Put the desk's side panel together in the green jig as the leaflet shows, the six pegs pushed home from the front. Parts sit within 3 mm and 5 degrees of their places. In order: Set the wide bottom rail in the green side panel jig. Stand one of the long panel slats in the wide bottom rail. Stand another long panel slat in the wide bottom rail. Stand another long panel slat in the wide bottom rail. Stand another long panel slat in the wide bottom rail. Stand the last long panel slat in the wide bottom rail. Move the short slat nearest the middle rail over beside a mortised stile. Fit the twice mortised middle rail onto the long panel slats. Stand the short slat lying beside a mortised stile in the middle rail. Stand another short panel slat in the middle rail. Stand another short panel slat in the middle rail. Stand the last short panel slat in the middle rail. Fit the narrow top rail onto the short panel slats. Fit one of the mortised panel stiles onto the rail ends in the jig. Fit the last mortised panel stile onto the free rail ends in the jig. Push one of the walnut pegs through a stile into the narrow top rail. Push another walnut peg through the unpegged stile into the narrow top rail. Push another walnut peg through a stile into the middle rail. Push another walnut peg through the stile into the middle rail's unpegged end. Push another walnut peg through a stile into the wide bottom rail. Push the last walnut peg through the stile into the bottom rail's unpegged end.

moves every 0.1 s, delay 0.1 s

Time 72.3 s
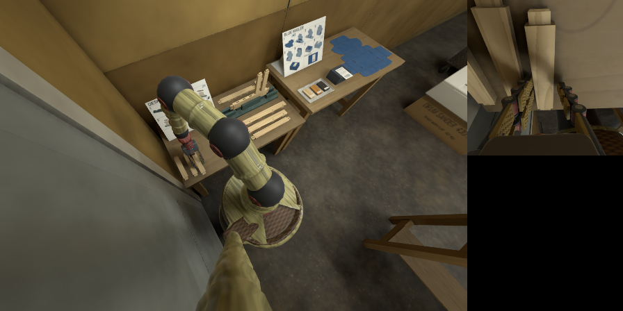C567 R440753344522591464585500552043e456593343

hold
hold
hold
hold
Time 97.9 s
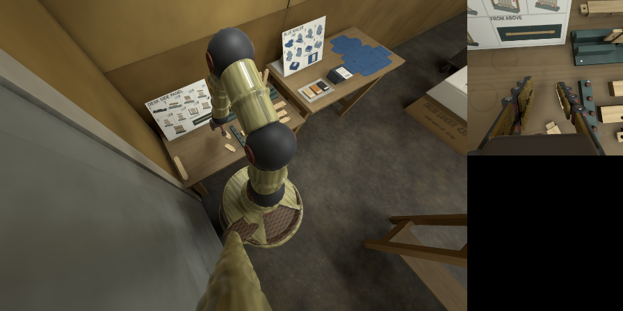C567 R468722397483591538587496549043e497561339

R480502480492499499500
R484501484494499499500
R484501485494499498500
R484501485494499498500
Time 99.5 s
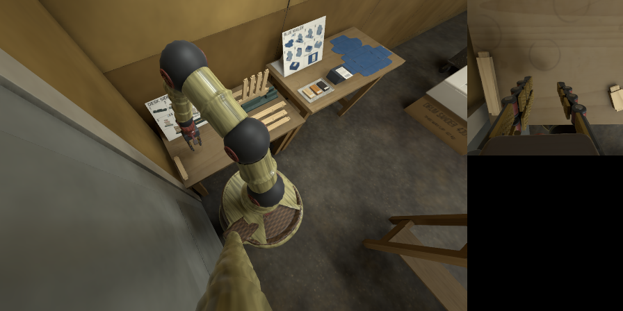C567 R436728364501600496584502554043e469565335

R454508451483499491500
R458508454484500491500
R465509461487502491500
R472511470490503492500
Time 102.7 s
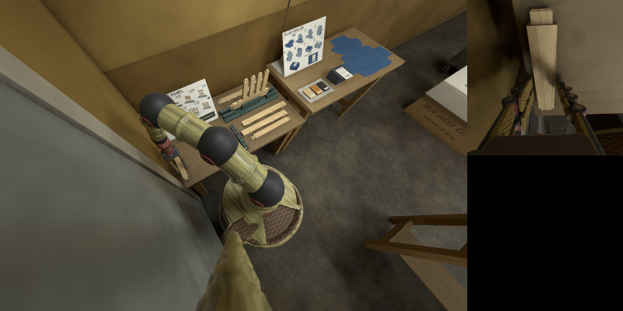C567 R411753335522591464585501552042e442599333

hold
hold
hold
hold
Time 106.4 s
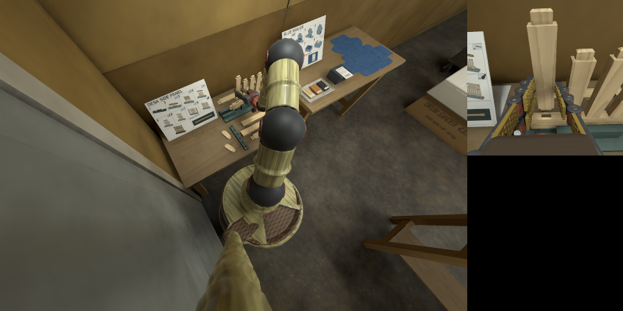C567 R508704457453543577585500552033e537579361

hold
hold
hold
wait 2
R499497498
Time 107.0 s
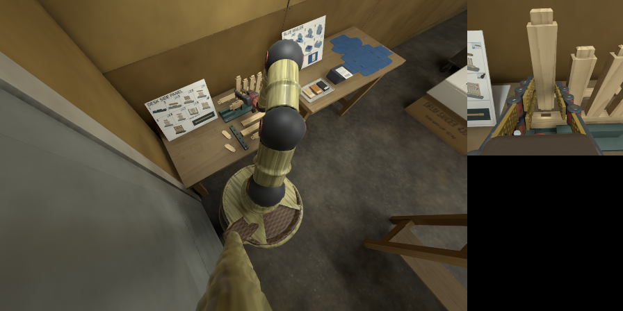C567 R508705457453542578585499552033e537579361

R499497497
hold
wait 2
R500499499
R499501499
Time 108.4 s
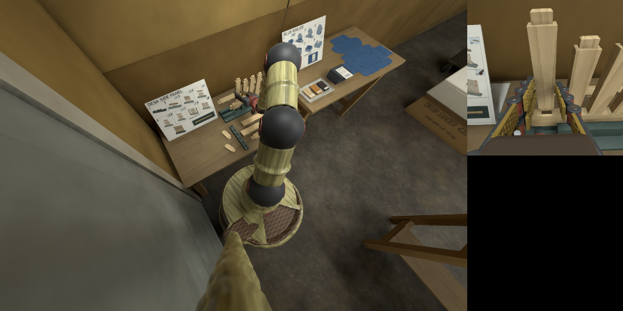C567 R508708457453542578585499552033e537583363

R500504499
R500504499
R500504499
R500504498
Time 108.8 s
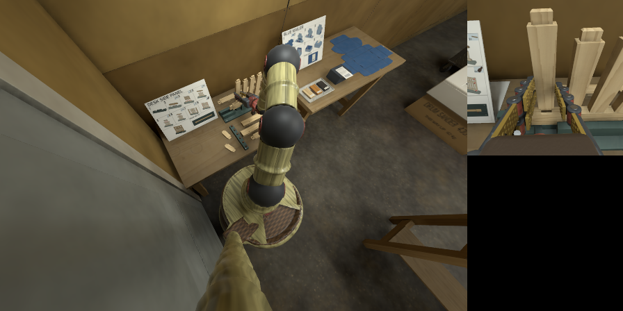C567 R508711457452542577585499553033e537585364

R500503498
R500503499
R500503499
R500504499
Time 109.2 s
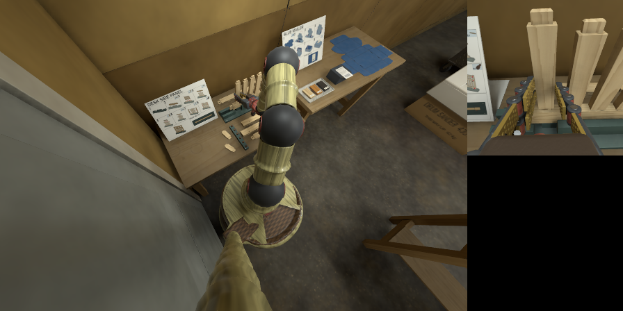C567 R508713457452542577585499553033e537587365

R500504499
R499504499
R499502498500500500500
hold
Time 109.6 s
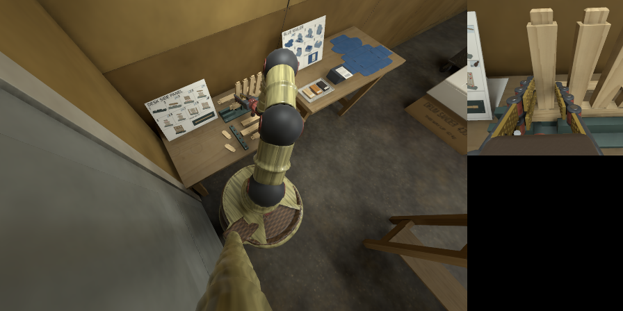C567 R508716457452542577585500553033e537589366

R500499498
R500498498
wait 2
R499498499500500500510
hold
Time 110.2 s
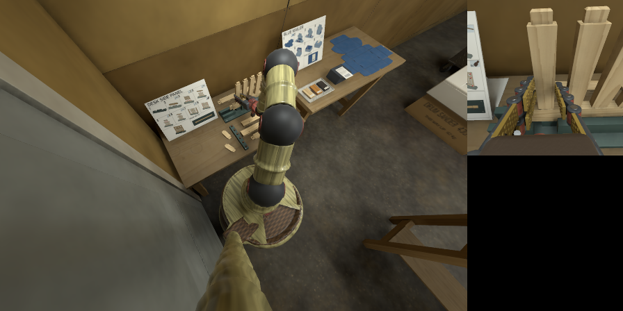C567 R508716457452542577585500553033e537589366

hold
R500497499
hold
hold
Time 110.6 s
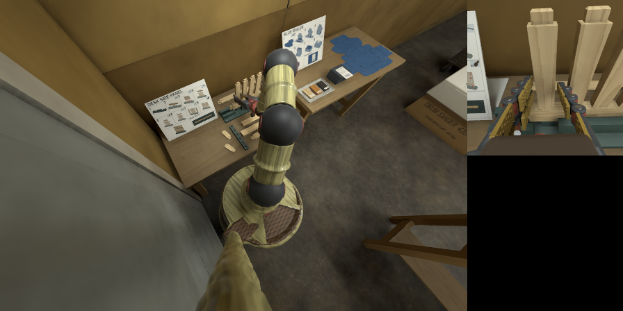C567 R508716457452542577585500553043e537589366

R502495495
R506490489
R510481482
R512471478
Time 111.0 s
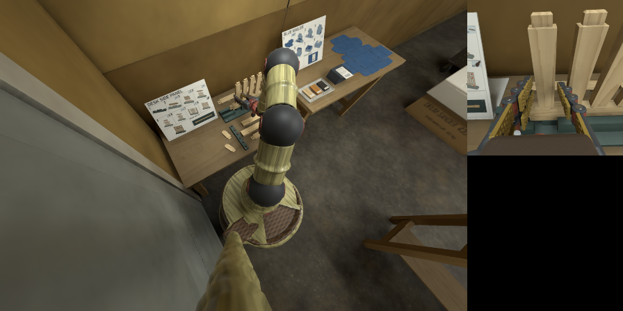C567 R509714455452542577585500553043e538587364

R510457482
R506445490
R501436497
R499434499
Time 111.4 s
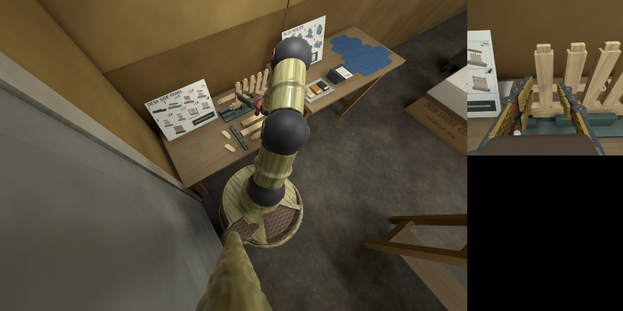C567 R513699449453542577585500552043e540573356

R499432500
R499432500
R499432500
R499432499
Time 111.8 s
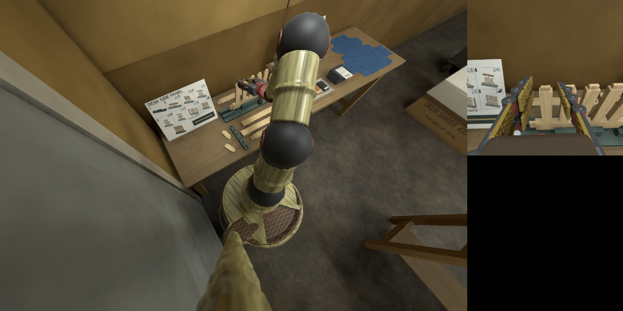C567 R513672449453542577585500552043e538554341

R499432499
R499432499
R499435499
R500440500
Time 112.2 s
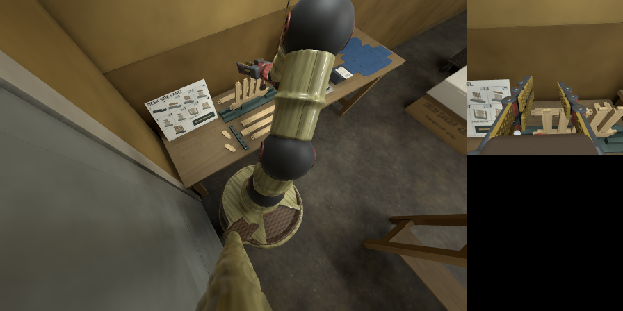C567 R513645449453542577585500552043e535540325

R500449499
R500459499500500500500
R499469499
R499478499
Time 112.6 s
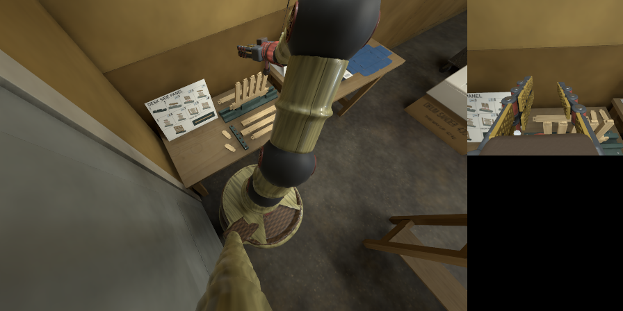C567 R513625449453543577585500552043e533532314

R500487499
R500494498
hold
hold
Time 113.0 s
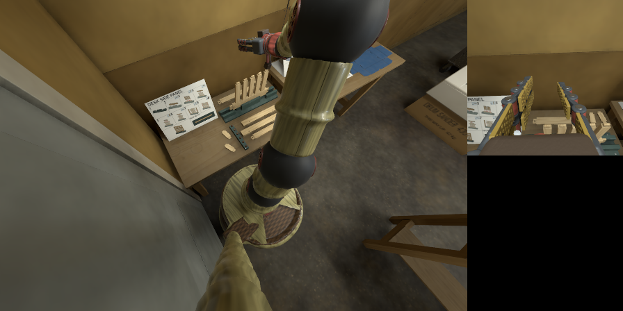C567 R513619450453543577585500552043e532530311

hold
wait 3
B500499500
B499495500
R500498498 B499488500
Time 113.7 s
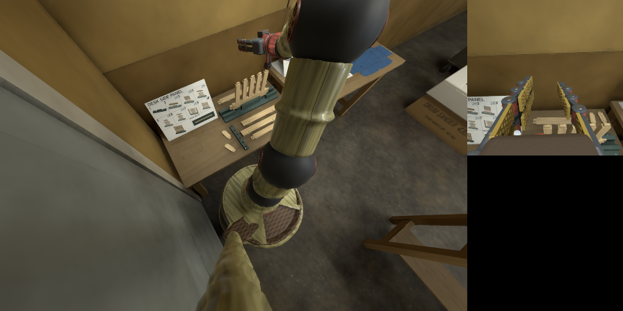C567 R513619450453542577585500552043e532530311

B498482499
B497476499
B497470499
B496464499
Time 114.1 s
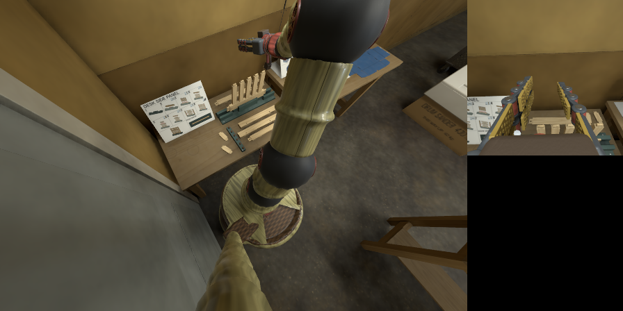C567 R513619450453543577585500552043e533530311

B496458498
B495454498
B495450498
B494446498
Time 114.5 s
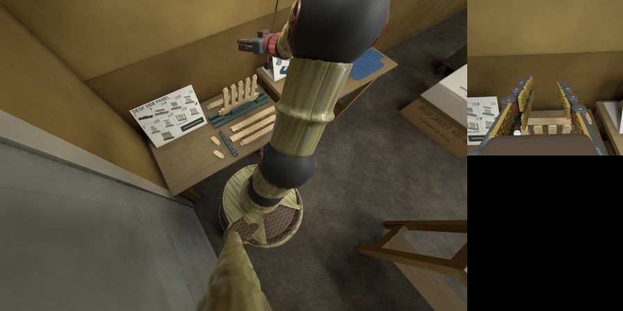C567 R513619449453543577585500552043e531530309

B494443498
B494441498
B494440498
B493438498
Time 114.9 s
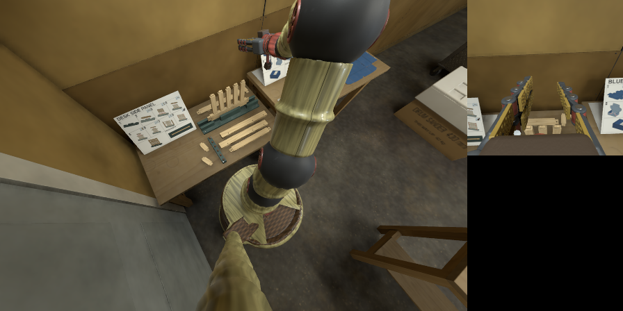C567 R513619449453542577585500552043e530530309

B493438498
B493438498
B493439498
B494441498
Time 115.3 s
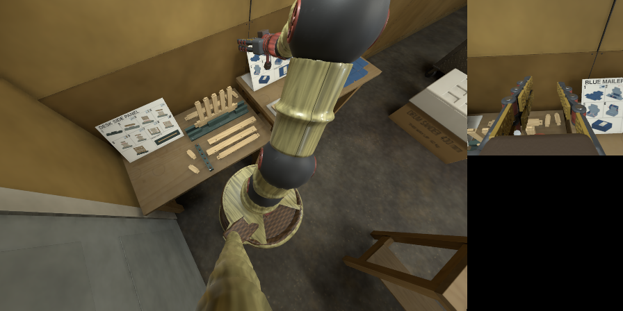C567 R513619449453542577585500552043e529530309

B494444498
B494447498
B494450498
B495454498
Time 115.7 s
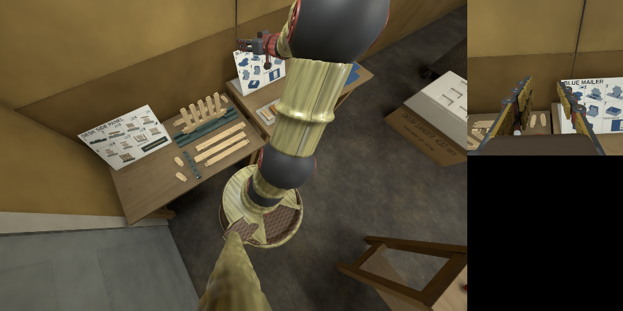C567 R512619449453543577585500553043e530530309

B496459499
B496464499
B497470499
B498476499
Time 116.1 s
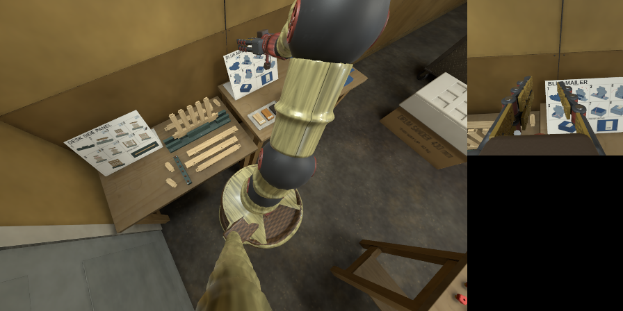C567 R512619449453543577585500553043e530530309

B498482499
B499488500
hold
hold
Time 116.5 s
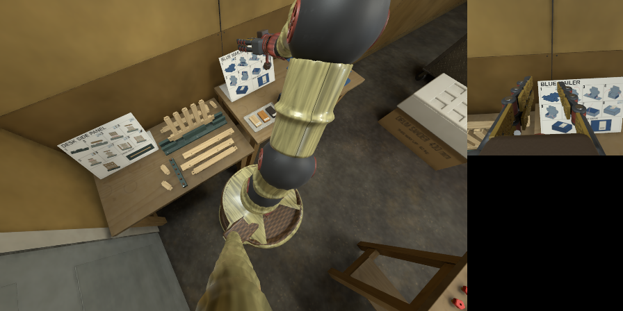C567 R512619449452542577585500553043e531530310

hold
hold
hold
R501499499
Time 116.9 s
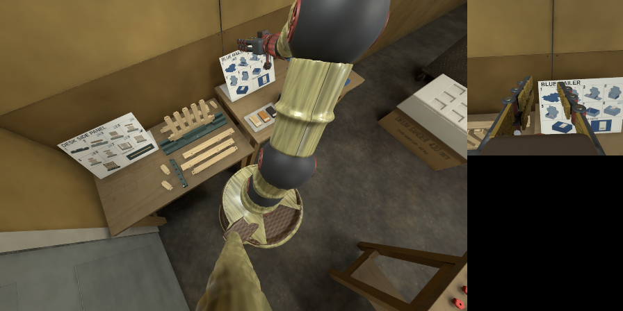C567 R513619449453542577585500552043e532530311

R500502498e500505502
R499509498e500512502
R499518498e500520503
R499524498e500524504
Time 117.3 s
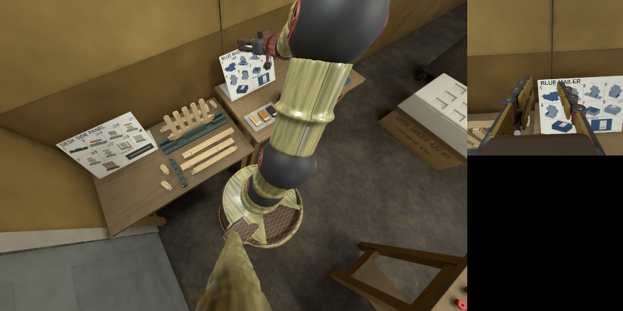C567 R513619449453543577585500552043e532529311

R500526498e500525505
R500523498e500524504
R500521498e500523503
R500518498e500522502
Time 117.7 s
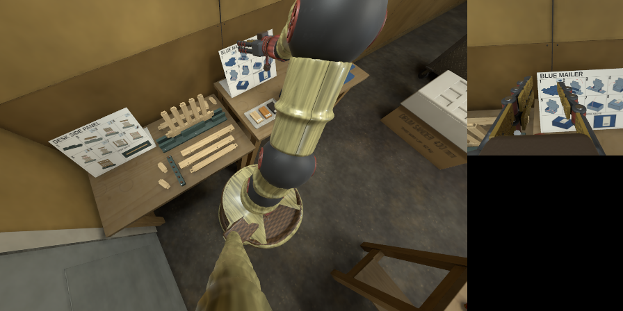C567 R513621449453542577585500553043e532530311

R500517498e500522501
R500511499e499520499
R500505499
hold
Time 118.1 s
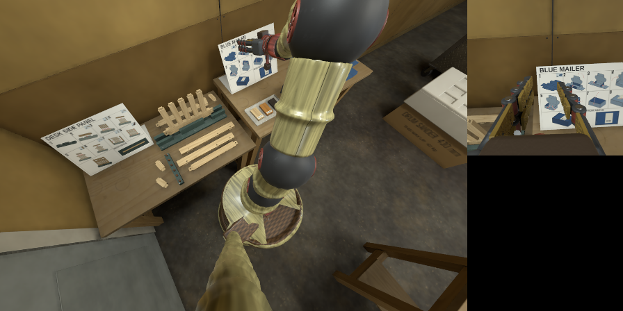C567 R513619449453542577585500552043e532530311

R500497498
hold
hold
R490501500502502499500
